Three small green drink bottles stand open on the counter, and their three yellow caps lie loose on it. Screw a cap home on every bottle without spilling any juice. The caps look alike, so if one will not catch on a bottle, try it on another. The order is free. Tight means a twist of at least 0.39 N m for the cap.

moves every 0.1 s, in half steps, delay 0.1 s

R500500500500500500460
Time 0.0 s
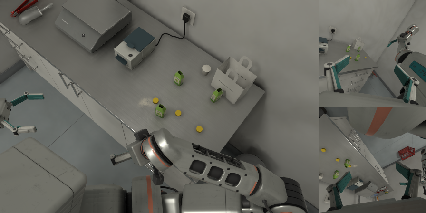C564 R490701319469590531415489448144e586667273 L403713355599507508510472404144e311773302

R503504508501500504460
R507512520500498510460
R518524544501496522460
R530538570504492535461
R540550590507490542500
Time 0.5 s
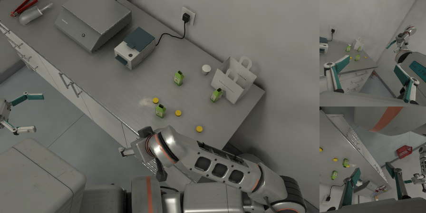C564 R492704324460587531418481446064e591679277 L402713355599507508510472404144e311772302

R544558602509490546500
R546562608511490544500
R546564611513490538500e487734532
R548566611516488531500e475686506
R551566612517488522500e474634492
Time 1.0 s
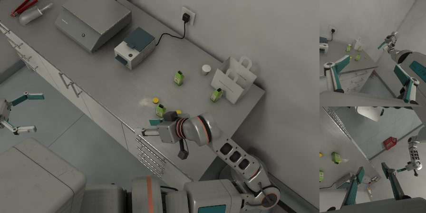C564 R502717347433567531433462437063e594726286 L403713355599507508510472404144e311772302

R551566612520486513500
R554566612522484503500
R554566612524480492500
R556566611527474482500
R555558596525474476500
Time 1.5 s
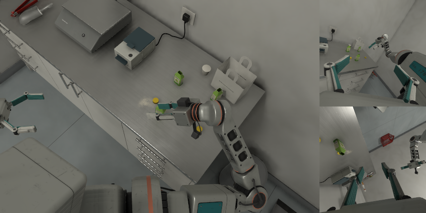C564 R512729369428563530443472422063e592734285 L403713355599507508510472404144e311772302

R552544576522476473500
R549532556518480474500
R548522544515482474500e512410509
R548518537515484474500e508422507
R547514530512484473500
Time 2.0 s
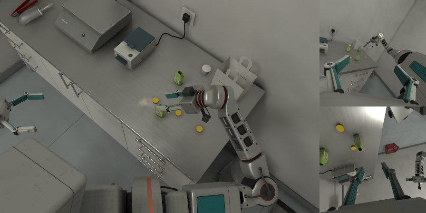C564 R521736379435571528452491413063e595718288 L402713355599507508510472404144e311773302

R546510525511484474500
R543508520509484476500
R542508519508484477500
R540510517508486477500
R540508517509484476500
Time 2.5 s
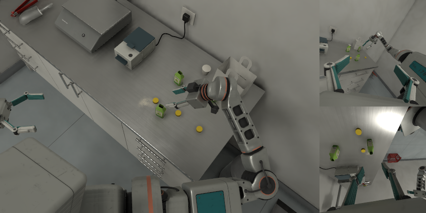C564 R529737383444578526461502408063e594718293 L403713355599507508510472404144e311772302

R557512522512476463500
R574516532513466448500
R596520541516456431500
R608520547515448414500
R620520550516440401500
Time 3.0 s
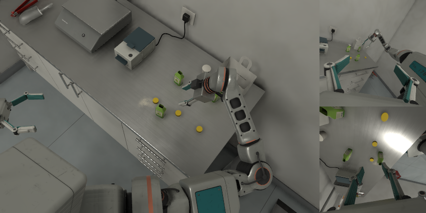C564 R544741389468592524488521403063e591718303 L403713355599507508510472404144e311772302

R627520552512436389500
R627518552508436384500
R610516547505444396500
R592516539501454412500e493476518
R577518532499462426500e501474502
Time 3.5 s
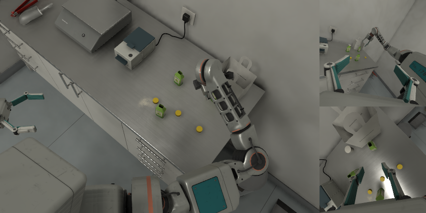C564 R568745399529592528544513411063e588713311 L402713355599507508510472404144e311772302

R566534528500470440500e504478495
R558554527499478456500e506484491
R545574524500486473500e504500492
R536586521
R524578515
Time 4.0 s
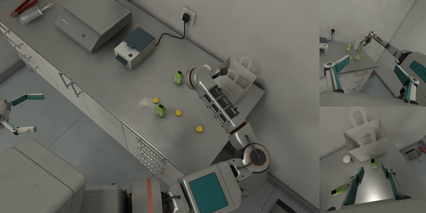C564 R578757404547583532556500417063e588710310 L402713355599507508510472404144e311773302

R517562510
R509538506502500499500
hold
R501508502
hold
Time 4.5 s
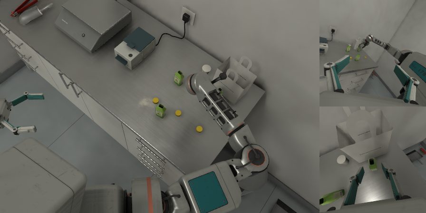C564 R579763405547582532556500417063e588713310 L403713355599507508510472404144e311773302

hold
hold
R504506502500498500500
R508512504
R517526510500498500500
R524540515500498500500
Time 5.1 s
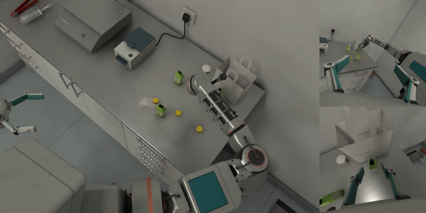C564 R581766406547582533557500418063e588713310 L402713355599507508510472404144e311773302

R530552520
R531556522500498500500
R527550520
R521538514
R513522510
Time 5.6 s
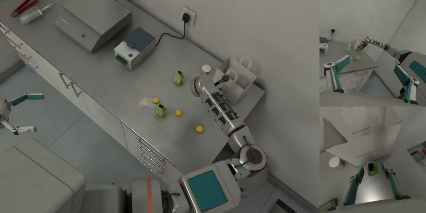C564 R586775410547582533558500418063e588716310 L403713355599507508510472404144e311773302

R506512505500500500460
R504504502500500500460
R502500499500500500460
R500500500500500500470
hold
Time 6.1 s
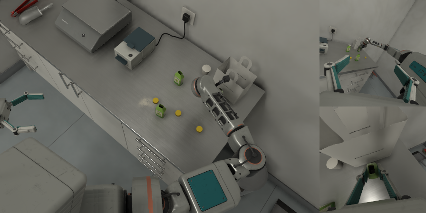C564 R587776410547582533558500419031e588716311 L403713355599507508510472404144e311773302

hold
hold
hold
R500498500
R500494500
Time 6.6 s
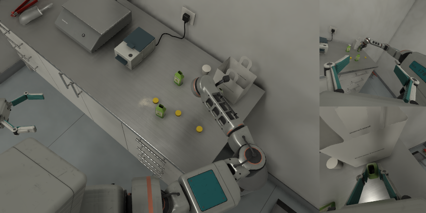C564 R587776410547582533558500418031e587716311 L402713355599507508510472404144e311773302

R498490497
R491484492
R481482484
R469488476
R463496470
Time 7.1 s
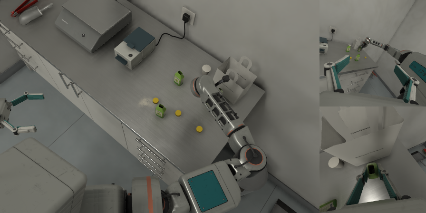C564 R584774408547582533558500419031e588716310 L403713355599507508510472404144e311773302

R467508472
R476514481
R487516490
R494512495
hold
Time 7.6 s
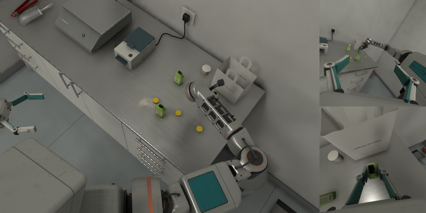C564 R580776405547582533558500418031e588716309 L403713355599507508510472404144e311773302

R499502498500500500532
R500500500
hold
hold
hold
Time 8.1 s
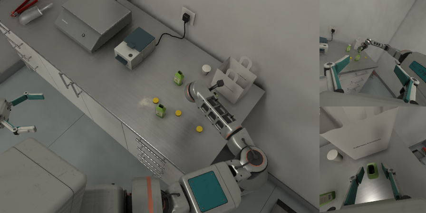C564 R580776405547582533558500418063e588716309 L403713355599507508510472404144e311773302

R496494498
R491486494
R483470488
R477458482
R472448479
